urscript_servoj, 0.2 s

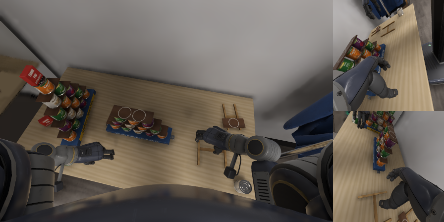R joints -13 -37 22 128 44 -72 -58, 248 -169 190, 0 0 -100, 66 75 0, 69, tips 15 5 125, 24 88 125, 7 89 125, -10 40 66, -22 39 60. L joints 107 76 -146 102 113 -33 -101, 203 291 117, 0 0 -100, -31 95 0, 68, tips 15 -5 125, 24 -88 125, 6 -88 125, -10 -40 66, -21 -39 59. Torso joints 691. Base. Head 0 63. Camera 94 1 812, 45 0 -89, 0 -100 0
servoj([-0.2196, -0.6485, 0.3896, 2.2284, 0.7728, -1.2493, -1.0175]) # right
rq_move(73) # right
set_thumb([0.015, 0.005, 0.125]) # right
set_index([0.024, 0.088, 0.125]) # right
set_middle([0.007, 0.089, 0.125]) # right
set_ring([-0.010, 0.040, 0.066]) # right
set_little([-0.022, 0.039, 0.060]) # right
servoj([1.8627, 1.3247, -2.5419, 1.7869, 1.9762, -0.5802, -1.7664]) # left
rq_move(73) # left
set_thumb([0.015, -0.005, 0.125]) # left
set_index([0.024, -0.088, 0.125]) # left
set_middle([0.006, -0.088, 0.125]) # left
set_ring([-0.010, -0.040, 0.066]) # left
set_little([-0.021, -0.039, 0.059]) # left
set_torso([0.691])
set_base([0.000, 0.000, 0.0000])
set_head([-0.0016, 1.1002])

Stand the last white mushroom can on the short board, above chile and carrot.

servoj([-0.2750, -0.6741, 0.6088, 2.1377, 0.9877, -1.3723, -1.3161]) # right
rq_move(72) # right
set_thumb([0.015, 0.004, 0.125]) # right
set_index([0.024, 0.089, 0.125]) # right
set_ring([-0.010, 0.040, 0.065]) # right
set_little([-0.022, 0.040, 0.059]) # right
servoj([1.8626, 1.3268, -2.5416, 1.7892, 1.9760, -0.5799, -1.7649]) # left
set_little([-0.021, -0.039, 0.060]) # left
set_base([0.000, 0.000, -0.0001])
